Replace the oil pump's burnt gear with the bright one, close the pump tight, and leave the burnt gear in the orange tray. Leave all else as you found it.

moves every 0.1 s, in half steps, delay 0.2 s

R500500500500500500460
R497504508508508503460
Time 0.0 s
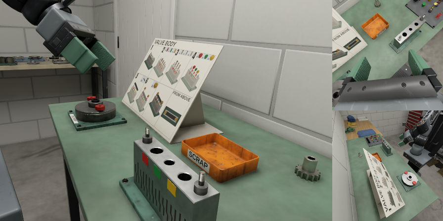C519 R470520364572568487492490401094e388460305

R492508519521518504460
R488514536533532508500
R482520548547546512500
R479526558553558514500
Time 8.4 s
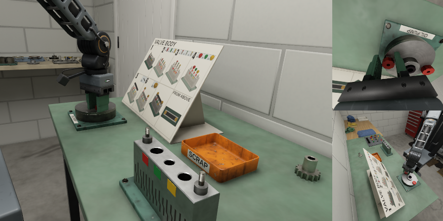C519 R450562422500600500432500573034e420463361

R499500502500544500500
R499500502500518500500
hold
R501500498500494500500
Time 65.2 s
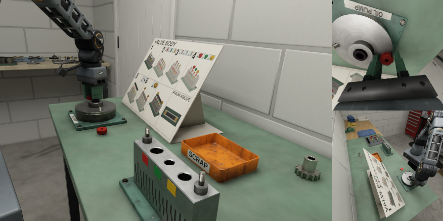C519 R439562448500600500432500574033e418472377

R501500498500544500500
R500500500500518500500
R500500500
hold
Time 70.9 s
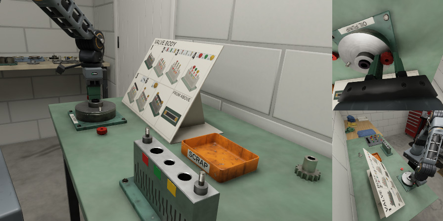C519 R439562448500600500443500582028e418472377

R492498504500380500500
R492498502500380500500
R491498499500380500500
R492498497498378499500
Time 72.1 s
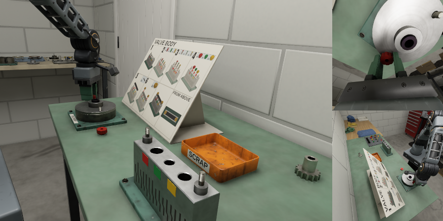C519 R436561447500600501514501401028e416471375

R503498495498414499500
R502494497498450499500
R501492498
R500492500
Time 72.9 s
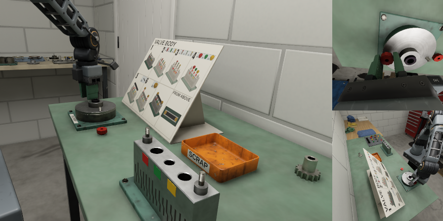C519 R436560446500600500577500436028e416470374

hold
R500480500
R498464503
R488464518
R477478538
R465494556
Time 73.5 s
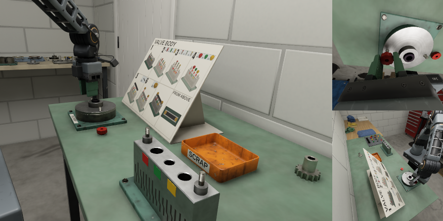C519 R436555446500600501576500436028e415469373

R460510564
R466534554
R478556536
R489570517
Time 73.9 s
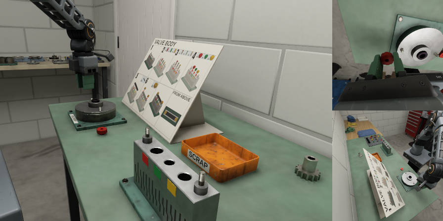C519 R428555458501600500577500436028e413476382

R497572505
R500558500
R500540500
R500522500
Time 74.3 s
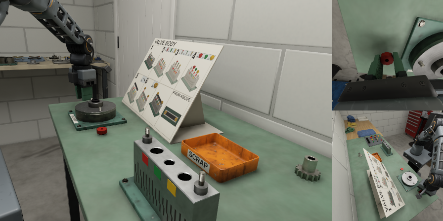C519 R426570461500600500576500436028e414482388

R501512498500498500512
hold
hold
R500500500
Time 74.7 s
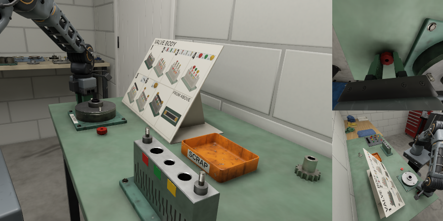C519 R426574461500600500577500436028e414483389

hold
hold
hold
hold
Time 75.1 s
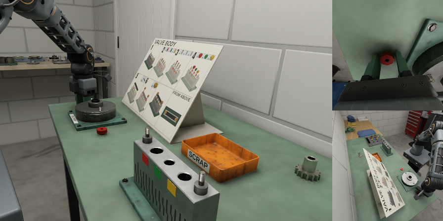C519 R426574461500600500577500436040e414483389

R500480500
R500460500
R500442500
R501432498500502500522
R507430490504502498500
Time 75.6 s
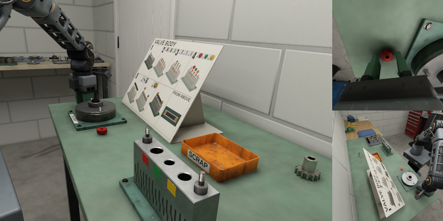C519 R426569461500600500577500436040e413480386

R513436477507500493500
R525452454514502486500
R539464434522504481500
R547470418527504477500
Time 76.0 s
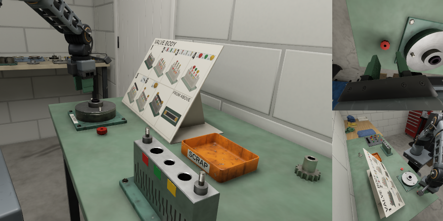C519 R428555458504600505577500436048e412471377

R548474417529504474500
R543482428525502476500
R536492442519502482500
R528504466512502489500
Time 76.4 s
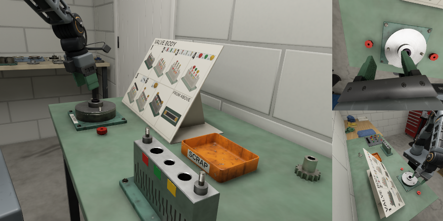C519 R438549441522595524574500433062e410459356

R518510483507502493500
R509508494
hold
R501500498500500500500
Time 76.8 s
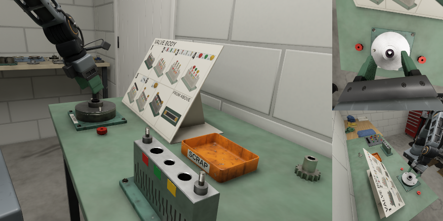C519 R443550435529590532574500432062e410458351

hold
hold
hold
R508514510
R515528517
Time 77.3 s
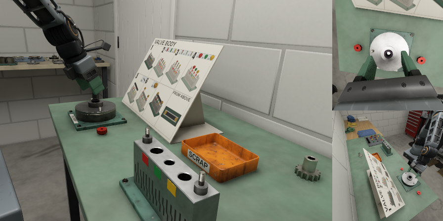C519 R444550434529590532574500432062e410458351

R514538514
R507538507
R503532502
R502526501500500500472
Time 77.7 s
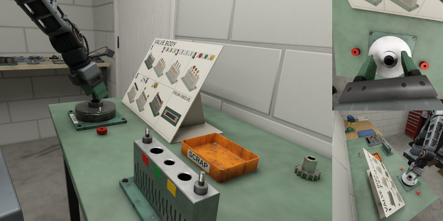C519 R446557437529590532574500432062e412460357

R500516500
R500510500
R500504500
hold
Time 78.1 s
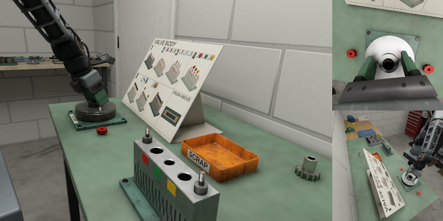C519 R446561437529590532574500432061e413461360

hold
hold
hold
hold
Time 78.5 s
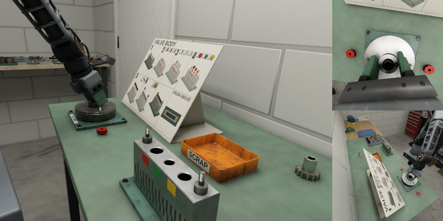C519 R446561437529590532573500432046e413461360

R500480500
R500462500
R502448497
R506444487500504500500
R520456466499510502500
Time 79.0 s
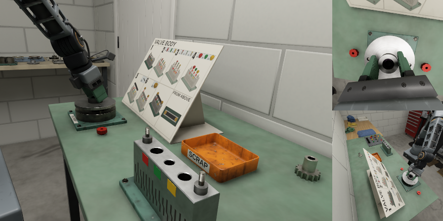C519 R446555437529590532574500432046e412460356

R536472442499518502500
R550490421499524502500
R557498406499528502500
R560502398500532500500
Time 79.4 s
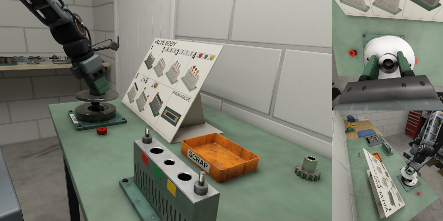C519 R453548426532591528565501424046e411457346

R562502399498532499500
R562502399498532499500
R562502399498532499500
R557504406499530497500
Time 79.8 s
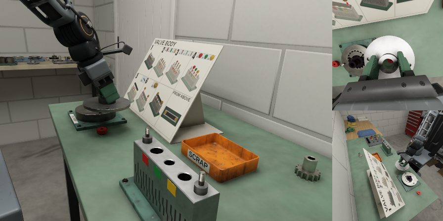C519 R467549404537591520546500411046e410455337

R551512416499526497500
R538536436501520498500
R526560457501514498500
R514572478
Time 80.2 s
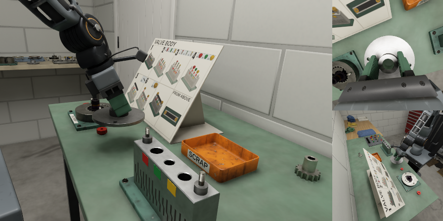C519 R477553387541590513528501404046e410455334

R506572492
R499558497
R497538501
R497520501
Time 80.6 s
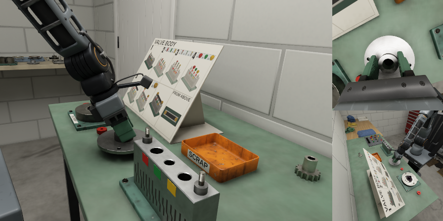C519 R480567384542590511525500403046e419457342

R499512502500500500518
R500506500
hold
hold
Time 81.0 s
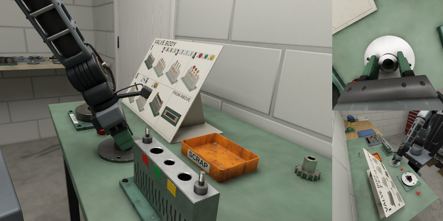C519 R479571384542590511525500403050e421458344

hold
hold
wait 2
R494482498
R486462496
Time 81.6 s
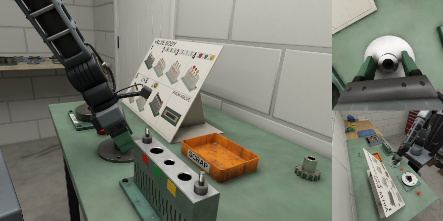C519 R479571384542590511525500403064e421458344

R477448499
R473442508500496500481
R463448533501490498500
R453460560501482498500
